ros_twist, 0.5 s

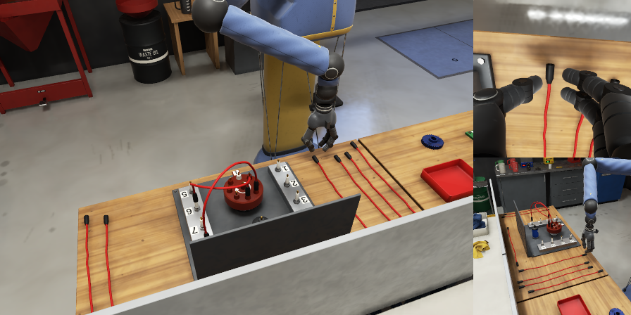R 666 -239 77, 0 0 -100, -1 100 0, 27, tips 0 -26 177, 15 24 178, -15 24 178. Base. Camera 1611 -833 1003, -72 19 -67, 29 95 -4

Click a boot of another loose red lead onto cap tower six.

twist: {linear: {x: 0.009, y: -0.005, z: -0.051}, angular: {x: 0.00, y: 0.00, z: 0.00}}
gripper: {position: 0.027}
thumb: {thumb_x: 0.000, thumb_y: 0.000, thumb_z: 0.000}
index: {index_x: 0.000, index_y: 0.000, index_z: 0.000}
middle: {middle_x: 0.000, middle_y: 0.000, middle_z: 0.000}
cmd_vel: {linear: {x: 0.000, y: 0.000}, angular: {z: 0.000}}
